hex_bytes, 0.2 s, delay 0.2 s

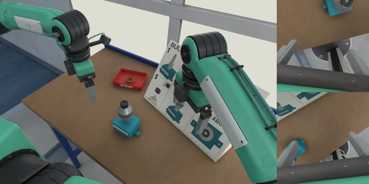R 131 419 335, 0 100 0, 35 0 -94, 110. L -177 413 448, 0 100 0, 46 0 -89, 110. Base. Camera 1480, -2 70 71, 100 2 0

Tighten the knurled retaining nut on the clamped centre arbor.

done
